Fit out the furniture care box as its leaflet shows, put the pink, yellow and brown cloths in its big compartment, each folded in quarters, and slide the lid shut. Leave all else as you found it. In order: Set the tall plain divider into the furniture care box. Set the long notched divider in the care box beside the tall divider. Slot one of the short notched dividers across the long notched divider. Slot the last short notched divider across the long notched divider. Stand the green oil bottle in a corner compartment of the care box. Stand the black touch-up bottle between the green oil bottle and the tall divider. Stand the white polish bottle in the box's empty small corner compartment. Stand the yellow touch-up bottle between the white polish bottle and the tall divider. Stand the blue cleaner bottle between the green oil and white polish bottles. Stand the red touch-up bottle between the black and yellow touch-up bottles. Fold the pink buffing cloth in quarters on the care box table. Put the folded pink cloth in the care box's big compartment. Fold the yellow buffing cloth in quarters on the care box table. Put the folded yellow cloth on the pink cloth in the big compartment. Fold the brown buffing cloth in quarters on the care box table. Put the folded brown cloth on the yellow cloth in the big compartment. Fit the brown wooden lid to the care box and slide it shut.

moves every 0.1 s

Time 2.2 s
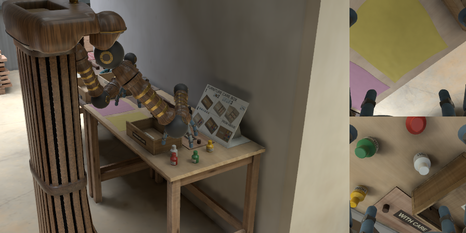C523 R512767810500600500445500583195t500390679i609500679m500609679r391500679e506703705 L431756927500600500555500417195t500610679i610500679m500390679r390500679e396720835

R499499499 L500499499
R500493500 L500497501500505500500
R500484501 L501494504501512500500e508496504
R500478502 L502493505501517500500e510495504
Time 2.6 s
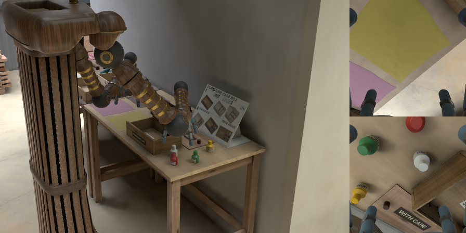C523 R512762810500600500445500583195t500390679i609500679m500609679r391500679e507702706 L432754929500600500545500411195t500610679i610500679m500390679r390500679e397719836

R500477503 L503492505501518500500e509495506
R501479505501502500500 L502492506501518500500e507495507
R500484509502505499500 L502492506501518500500e506495507
R500487511503506498500 L502492506501518500500e506496507
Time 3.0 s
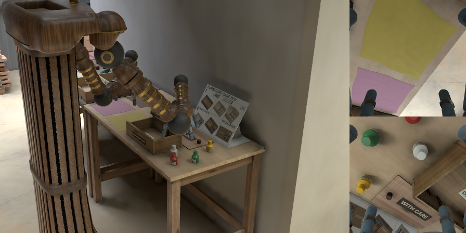C523 R512754814501600502449499586195t500390679i609500679m500609679r391500679e509700709 L433751932500600501518501402195t500610679i610500679m500390679r390500679e400717838

R500487511503506498500 L502492506501518500500e506496508
R500487511503507498500 L502492506501518500500e505495508
R500487511503507498500 L503492506502517501500e505495507
R500488511503507498500 L502493506502517501500e504495507
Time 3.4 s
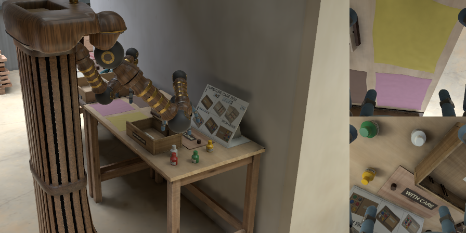C523 R513749820504600506458497591195t500390679i609500679m500609679r391500679e509700712 L434749936500600503491503400195t500610679i610500679m500390679r390500679e401716841

R500487511503507497500 L502493506501518500500e504495508
R500487511503506497500 L502492506501518500500e504495509
R500487511503506498500 L502492506501518500500e504495508
R500487511503507498500 L503492506501518500500e504495508
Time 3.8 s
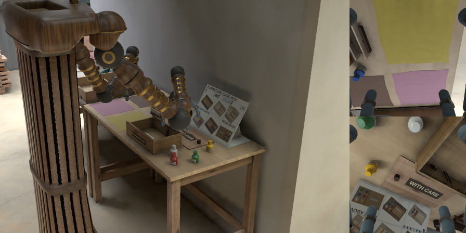C523 R513744825508599509467494594195t500390679i609500679m500609679r391500679e509699717 L435746939501600504463504407195t500610679i610500679m500390679r390500679e402714844

R500488511503507498500 L503492505501517500500e504495508
R500488511504506498500 L502492505501517500500e504495508
R500487511504506498500 L502491506501518500500e504494508
R500487511503507498500 L502492506501518500500e504494508
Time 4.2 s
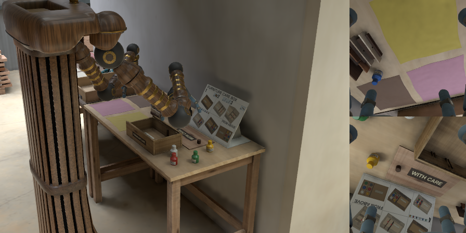C523 R513738831512598513477490597195t500390679i609500679m500609679r391500679e509698721 L436743942502600505440505421195t500610679i610500679m500390679r390500679e403713847

R500487511503507498500 L502492506501518500500e504494508
R499488511503506498500 L502492506501518500500e504494508
R500487511503506498500 L503492506501517500500e505494508
R500487511503507498500 L503492505501517500500e505494508
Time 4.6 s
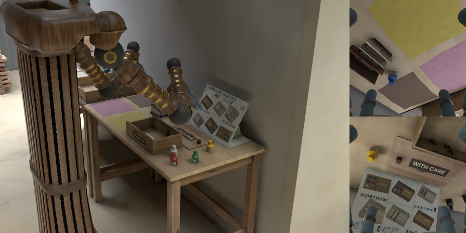C523 R513733837516597515487487598195t500390679i609500679m500609679r391500679e509696726 L438740946503600505420506440195t500610679i610500679m500390679r390500679e404710850

R500487511503507497500 L502492505501518500500e504494508
R500487511503506497500 L502492506501518500500e504494508
R500487511504506498500 L502492506501518500500e505493508
R499487511504507498500 L502492505501517500500e506493507
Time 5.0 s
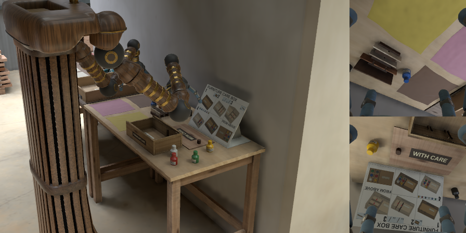C523 R513728842521596518496482598195t500390679i609500679m500609679r391500679e509694731 L439737949505600505407506464195t500610679i610500679m500390679r390500679e406708853

R500487511503507498500 L502492505501517500500e506493507
R500487511503507498500 L503492506502518500500e506493508
R500487511503506498500 L502492506502518500500e506492508
R500487511503506498500 L502492505501518500500e506492508
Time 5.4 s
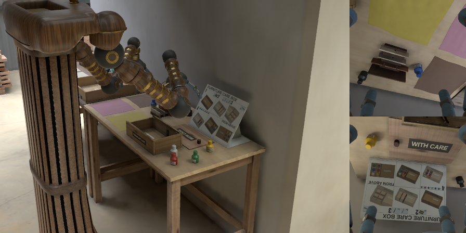C523 R514722848526595519506478597195t500390679i609500679m500609679r391500679e509692736 L440734952506600505401507491195t500610679i610500679m500390679r390500679e408706856

R501487510503507497500 L502491505501518500500e506491509
R500488511503507497500 L502492506501517500500e507491509
R500487511503506498500 L502492506501517500500e507491508
R499490508503504499500 L502494504501513500500e505493506
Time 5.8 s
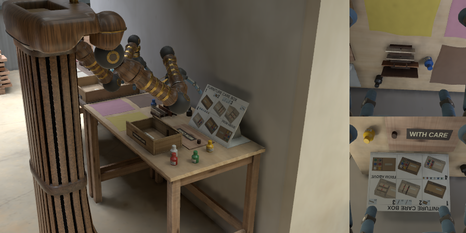C523 R514717854531593520515474595195t500390679i609500679m500609679r391500679e509689742 L441731955508600504402507518195t500610679i610500679m500390679r390500679e410703859

R500495502502502499500
hold
R499499498500500500500
hold
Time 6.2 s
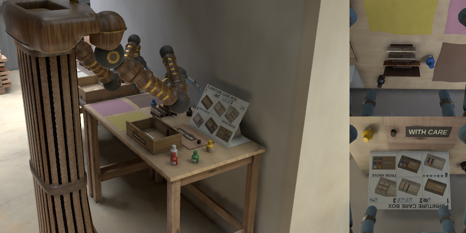C523 R514717854531593521516473595195t500390679i609500679m500609679r391500679e509688743 L441731955508600505402507520195t500610679i610500679m500390679r390500679e410702859

hold
R500500498
hold
B503505500
B508513500
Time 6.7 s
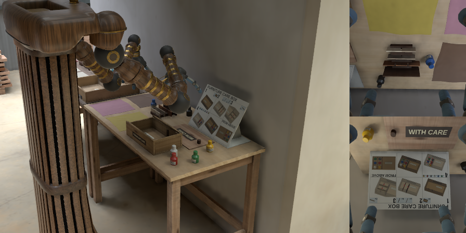C523 R514717854531593521515473595195t500390679i609500679m500609679r391500679e509688744 L441731956508600505402506520195t500610679i610500679m500390679r390500679e410702860

B513522500
B518530500
B522537500
B526544500
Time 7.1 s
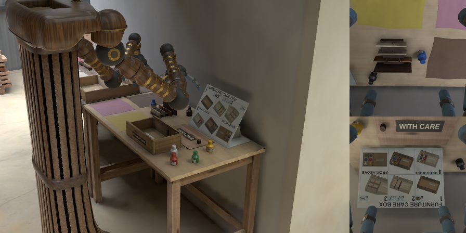C523 R514717869531593521516473595195t500390679i609500679m500609679r391500679e508688758 L441731970507600505402506520195t500610679i610500679m500390679r390500679e409702874

R498499500 B529548500
B531552500
L499498498 B532554500
B533555500
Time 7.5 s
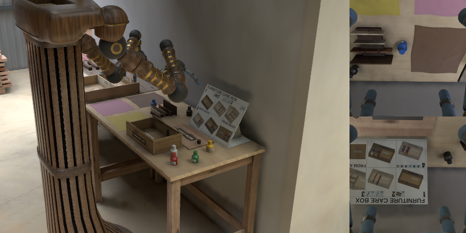C523 R512717895531593521515473595195t500390679i609500679m500609679r391500679e507688784 L439731997508600505402507520195t500610679i610500679m500390679r390500679e408702900

B533554500
B532553501
B529550501
B527545500
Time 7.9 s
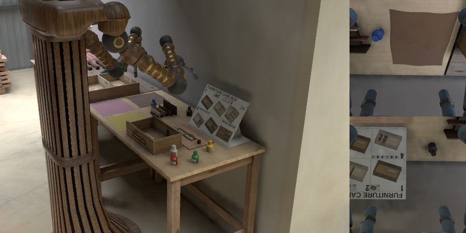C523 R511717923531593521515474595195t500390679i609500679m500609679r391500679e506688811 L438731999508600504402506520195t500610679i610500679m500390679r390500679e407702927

B524540500
B520533500
B515525500
B510517500
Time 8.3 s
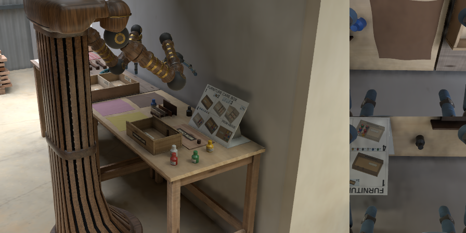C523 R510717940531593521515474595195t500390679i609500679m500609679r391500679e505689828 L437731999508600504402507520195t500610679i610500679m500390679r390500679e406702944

B505509500
hold
hold
hold
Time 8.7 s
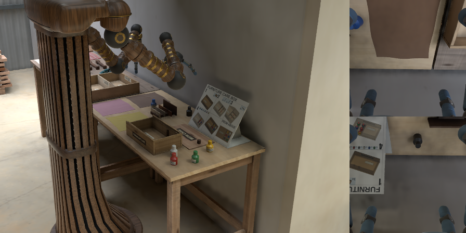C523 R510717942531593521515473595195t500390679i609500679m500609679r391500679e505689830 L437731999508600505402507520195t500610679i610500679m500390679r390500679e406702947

hold
hold
R497503489499495500500 L505503493t500497500i497500500m500503500r503500500
R495506475498491501500 L512505485t500491500i491500500m500509500r509500500
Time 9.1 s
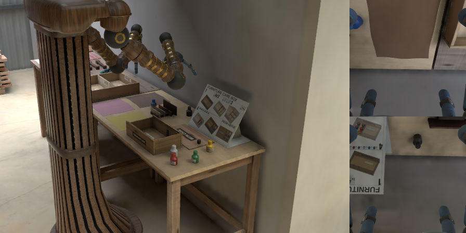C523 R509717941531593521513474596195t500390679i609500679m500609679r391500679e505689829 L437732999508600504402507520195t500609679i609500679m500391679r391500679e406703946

R495507468497489501500 L515505480500500501500t500488500i488500500m500512500r512500500
R495506469497489501500 L514504480t500490500i489500500m500511500r511500500
R494507471497489501500 L514507482t500493500i489500500m500511500r511500500e507503490
R494508472496489501500 L513508484t500495500i489500500m500511500r511500500
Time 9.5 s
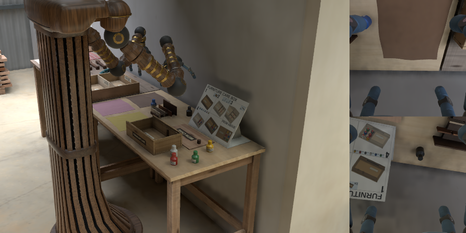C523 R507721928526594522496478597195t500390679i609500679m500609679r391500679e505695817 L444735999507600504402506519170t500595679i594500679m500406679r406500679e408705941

R494508473496489501500 L514507484t500495500i489500500m500511500r511500500
R495507473496489501500 L513507483499500501500t500494500i489500500m500511500r511500500
R495507472497489501500e502504476 L513507483t500492500i489500500m500511500r511500500
R494508471497489501500e502503475 L514506482t500492500i489500500m500511500r511500500
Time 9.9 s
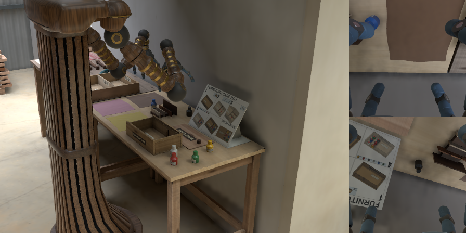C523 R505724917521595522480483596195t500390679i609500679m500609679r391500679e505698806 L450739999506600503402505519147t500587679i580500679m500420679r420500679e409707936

R495508471496489501500e505499475 L514506482t500491500i489500500m500511500r511500500
R495507472496489501500e515489474 L514506482t500491500i488500500m500512500r512500500
R495507473497489501500e524479472 L514507483499500501500t500491500i488500500m500512500r512500500
R494508472497489501500e520481472 L514507483t500491500i488500500m500512500r512500500
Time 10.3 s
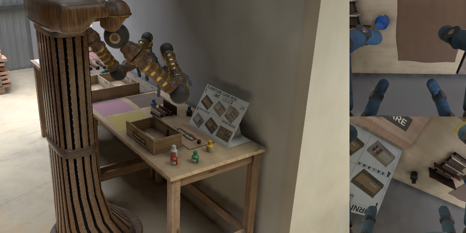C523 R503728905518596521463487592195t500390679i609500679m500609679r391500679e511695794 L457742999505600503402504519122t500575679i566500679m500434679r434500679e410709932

R495507471496489501500 L514507483t500490500i488500500m500512500r512500500
R494507472496489502500 L513507483t500488500i488500500m500512500r512500500
R494507473496489502500 L513506483500501500500t500488500i487500500m500513500r513500500
R494507473497489501500 L513506483500500501500t500488500i487500500m500513500r513500500
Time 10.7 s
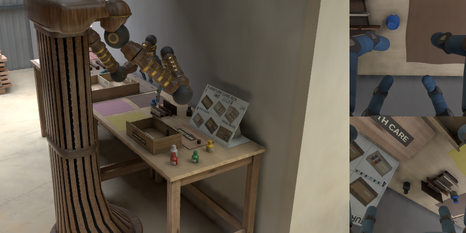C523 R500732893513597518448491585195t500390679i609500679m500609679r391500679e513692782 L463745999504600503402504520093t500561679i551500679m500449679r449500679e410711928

R494507472497489501500 L513507483t500487500i487500500m500513500r513500500
R494508472496489501500 L513507483t500487500i487500500m500513500r513500500
R494508473496489501500 L513507484499501500500t500487500i492500500m500511500r511500500
R494507473496489501500 L514507484t500487499i494500499m500506499r506500499
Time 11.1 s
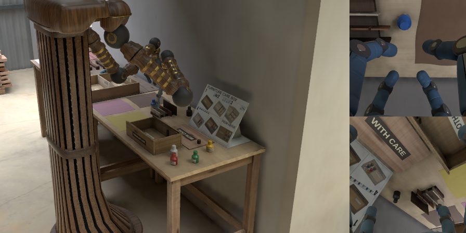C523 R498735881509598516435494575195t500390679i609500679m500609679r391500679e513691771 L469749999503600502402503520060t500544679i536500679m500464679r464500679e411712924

R494507473496489501500 L513507484t500487499i496500499m500504499r504500499
R494508473497489501500 L513507483500500501500t500495498i489500496m500510496r510500496
R494507473497489501500 L513507483t500499500i498500500m500501500r501500500
R494507473496489501500 L513507483t500499500i499500500m500501500r501500500
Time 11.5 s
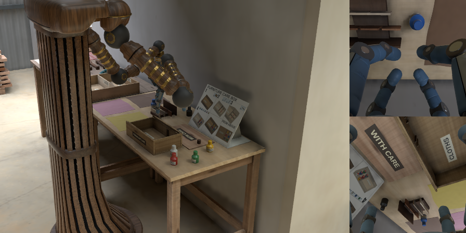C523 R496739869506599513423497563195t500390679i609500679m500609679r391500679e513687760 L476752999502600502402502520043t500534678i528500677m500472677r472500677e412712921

R493508473496489501500 L513507484499500500500t500491497i491500496m500509496r509500496
R493508473497489501500 L513507484t500500501i502500501m500498501r498500501
R494507473497489501500 L513507484t500500501i499500500m500501500r501500500
R494507473496489501500 L513507484500500500500t500502502i506500503m500493503r493500503
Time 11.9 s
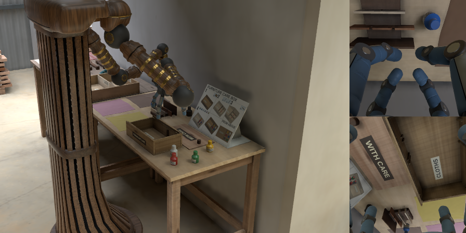C523 R494742857503600509413498549195t500390679i609500679m500609679r391500679e514682749 L482756994502600501402501520040t500532678i528500677m500472677r472500677e413713918

R493507474496489501500 L513507484
R493507474497489501500 L513507484500500500500
R493507474497489501500 L513507484499500501500
R493508473496489501500 L513506484i501500500
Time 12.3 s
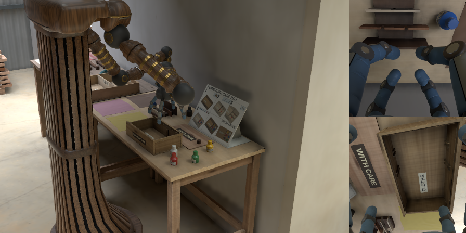C523 R491746845501600505406500534195t500390679i609500679m500609679r391500679e514676740 L489759987500600500402500520043t500532679i531500679m500469679r469500679e415713916

R494508473496489501500 L513507485e508498493
R494507475497490501500 L511507486
R495503486498494500500 L507504490
R498500495499498500500
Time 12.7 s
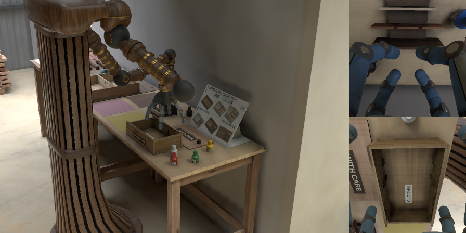C523 R490749835500600501402500520195t500390679i609500679m500609679r391500679e514670734 L494762981500600500402500520044t500532679i531500679m500468679r468500679e417713913

hold
hold
hold
hold
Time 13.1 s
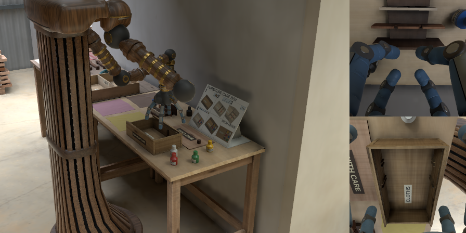C523 R490749835500600500402500520195t500390679i609500679m500609679r391500679e514670734 L494762981500600500402500520044t500532679i532500679m500468679r468500679e417713913

R497499500 L498498499
L497498499
hold
hold
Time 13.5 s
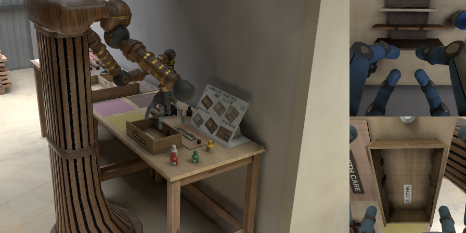C523 R489749835500600500402500520195t500390679i609500679m500609679r391500679e514670734 L493762981500600500402500520044t500532679i532500679m500468679r468500679e416713913

hold
R511503489t500505500i495500500m500495500r505500500 L499508501
R523506478t500511500i489500500m500489500r511500500 L499517501
R527507474t500511500i489500500m500489500r511500500 L499520500
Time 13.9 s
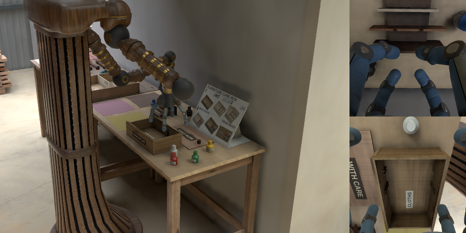C523 R496751829500600500402500520182t500399679i601500679m500601679r399500679e513666729 L494767981500600500402500520044t500532679i532500679m500468679r468500679e416713913

R527507474t500509500i489500500m500489500r511500500 L500519500500501500500
R528507474t500506500i489500500m500489500r511500500 L499520501
R527507475t500505500i489500500m500489500r511500500 L499519501
R526507476t500506500i489500500m500489500r511500500e490488482 L499515501
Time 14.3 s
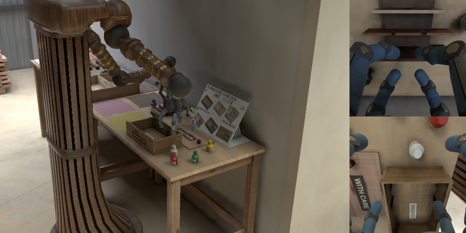C523 R509754818500600500402499520160t500408679i587500679m500587679r413500679e509658718 L494775981500600500402500521044t500532679i532500679m500468679r468500679e415713913

R527507475t500507500i489500500m500489500r511500500e490489484 L499510501
R527507474t500508500i489500500m500489500r511500500e492488486 L498507501
R527507474t500508500i489500500m500489500r511500500e493489488 L498507500
R527507475500500499500t500509500i489500500m500489500r511500500 L498507500
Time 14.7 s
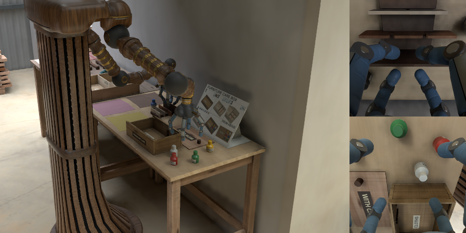C523 R522758807499600500402499520136t500418679i574500679m500574679r426500679e505653711 L494779981500600500402500521044t500532679i532500679m500468679r468500679e415714913

R527507475t500509500i489500500m500489500r511500500 L499507500
R527507475t500509500i488500500m500488500r512500500 L499507500
R524507477t500509500i488500500m500488500r512500500 L498507500
R515504486t500510500i488500500m500488500r512500500 L498504501
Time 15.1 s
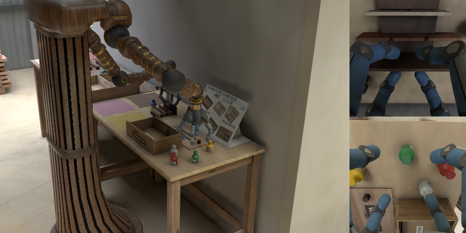C523 R533762797500600500402500520110t500430679i559500679m500559679r441500679e502649707 L494782981500600500402500521044t500532679i532500679m500468679r468500679e415714913

R504500495t500511500i487500500m500487500r513500500
Rt500512500i487500500m500487500r513500500
Rt500513500i487500500m500487500r513500500
Rt500513500i487500500m500487500r513500500
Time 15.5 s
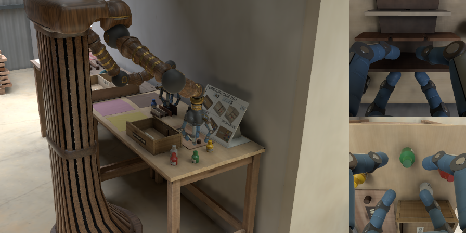C523 R534762797500600500402500520078t500446679i544500679m500544679r456500679e502649706 L494782981500600500402500521044t500532679i532500679m500468679r468500679e415714913

Rt500513499i494500499m500494499r506500499
Rt500513499i493500499m500493499r507500499
Rt500513500 Lt500497500i497500500m500503500r503500500
Rt500502499i493500498m500493498r507500498 Lt500495500i495500500m500505500r505500500
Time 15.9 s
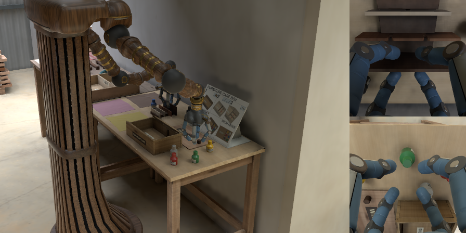C523 R534762797500600500402500520053t500462679i536500678m500536678r464500678e502649706 L494782981500600500402500521041t500530679i530500679m500470679r470500679e415714913

Rt500509496i482500493m500482493r518500493 Lt500495500i495500500m500505500r505500500
Rt500502500i499500500m500499500r501500500 Lt500495500i495500500m500505500r505500500
Rt500509498i494500497m500494497r506500497 Lt500495500i495500500m500505500r505500500
Rt500497502i509500504m500509504r491500504 Lt500495500i495500500m500505500r505500500
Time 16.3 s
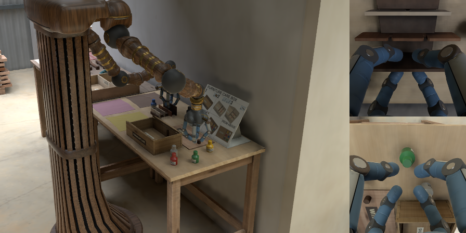C523 R534762797500600500402500520039t500468677i527500675m500527675r473500675e502649706 L494782981500600500402500521028t500523679i524500679m500476679r476500679e415714913

Rt500498502 Lt500495500i495500500m500506500r506500500
Rt500497502 Lt500495500i495500500m500506500r506500500
Lt500495500i494500500m500506500r506500500
Lt500495500i494500500m500506500r506500500
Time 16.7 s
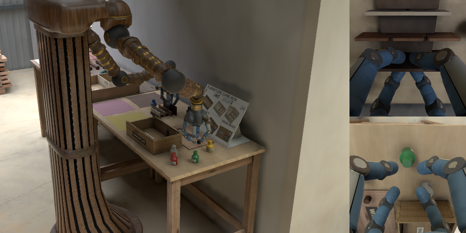C523 R534762797500600500402500520050t500465679i534500679m500534679r466500679e502649706 L494782981500600500402500521015t500517679i518500679m500482680r482500680e415714913

Lt500495500i494500500m500506500r506500500
Lt500500499i494500499m500502499r502500499
Lt500496497i493500496m500508495r508501495
Lt500490494i486499491m501516490r516501490
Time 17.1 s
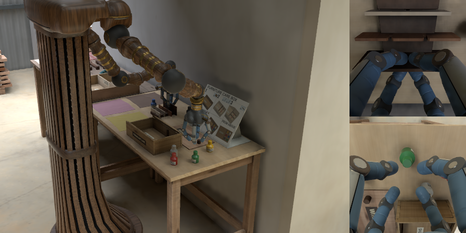C523 R534762797500600500402500520050t500465679i535500679m500535679r465500679e502649706 L494782981500600500402500521010t500515678i514501679m499486679r485499679e415714913

Lt500484491i480499486m502522486r522501486
Li481497488r521502487
Lr520503487
Li483496489r520504488
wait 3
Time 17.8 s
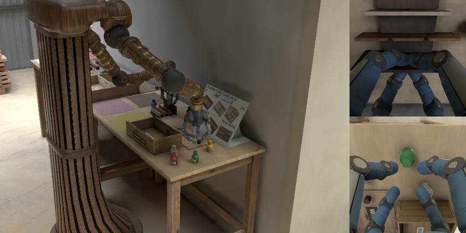C523 R534762797500600500402500520050t500465679i535500679m500535679r465500679e502649706 L494782981500600500402500521007t500513678i512502677m498487678r487498678e415714913

Li483495489m503520488r520505487e499499506
Le495500511
Le494500513
Li483494489m504519488r520506487e494499513
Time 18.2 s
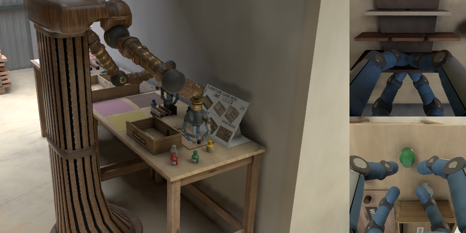C523 R534762797500600500402500520050t500465679i535500679m500535679r465500679e502649706 L494782981500600500402500521006t500513678i512502677m498487678r487498678e412714916

Le494499513
Le494499513
Lr520507487e494498514
Le494498514
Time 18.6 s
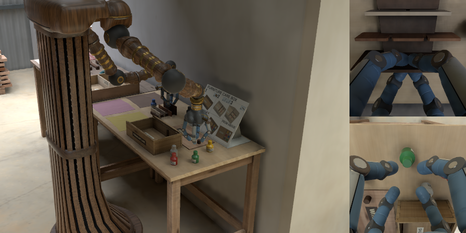C523 R534762797500600500402500520050t500465679i535500679m500535679r465500679e502649706 L494782981500600500402500521007t500513678i512502677m499487678r487498678e408714921

Le495497514
Lt499487492i483493489r520508487e495497514
Le495497514
Le495497515
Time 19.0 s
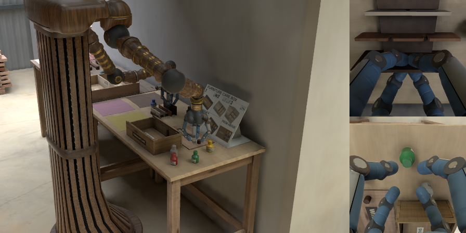C523 R534762797500600500402500520050t500465679i535500679m500535679r465500679e502649706 L494782981500600500402500521007t500513678i512502677m498487678r487499678e405714927

Le495496515
Lt499487492i483492489m505519488r520509487e495495515
Le496494516
Le496494516
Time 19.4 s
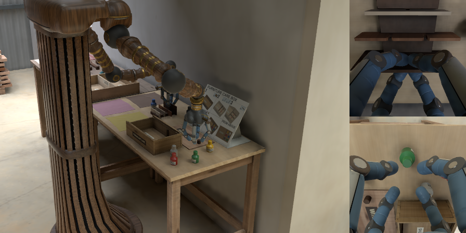C523 R534762797500600500402500520050t500465679i535500679m500535679r465500679e502649706 L494782981500600500402500521007t500513678i512502677m499487678r487499678e401713933

Le496494516
L499499500t499487492i484491490m506519488r520510487e496493517
Le496492518
Le496492518
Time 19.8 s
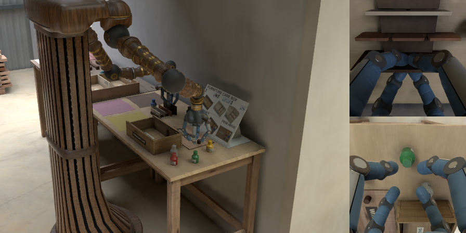C523 R534762797500600500402500520050t500465679i535500679m500535679r465500679e502649706 L494782981500600500402500521007t500513678i512502677m499487678r487499678e398711939

Le496491518
Lt499486492i484490489r520511487e497490519
Le497489519
Lt499486492r520512487e498488519
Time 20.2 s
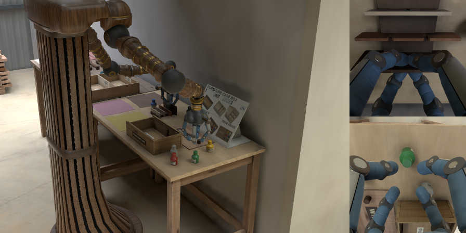C523 R534762797500600500402500520050t500465679i535500679m500535679r465500679e502649706 L494782981500600500402500521006t500513678i512501677m499487678r487499678e395707946

Lt499486492e498487520
Lt499486492e499486520
Lt499486492i484489490m507519488e499485520
Lt499486491e500484520
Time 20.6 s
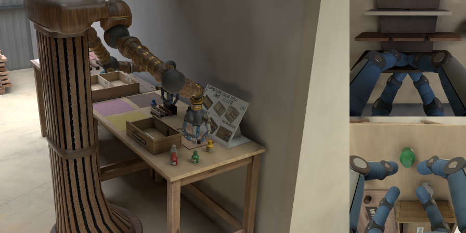C523 R534762797500600500402500520050t500465679i535500679m500535679r465500679e502649706 L494782981500600500402500521006t500513678i512501677m499487678r487499678e393702955

Lt499486491e501483520
Lt499486492e502482519
Lt498486492e503481519
Lt498486492e504481518
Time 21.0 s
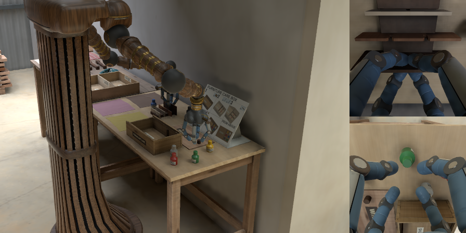C523 R534762797500600500402500520050t500465679i535500679m500535679r465500679e502649706 L494782981500600500402500521006t500513678i512501677m499487678r487499678e392695963

Lt498486491i484488490e504480518
Lt498486491e505479518
Lt498486491m508519488e507478517
L498495500t498486492e506481513
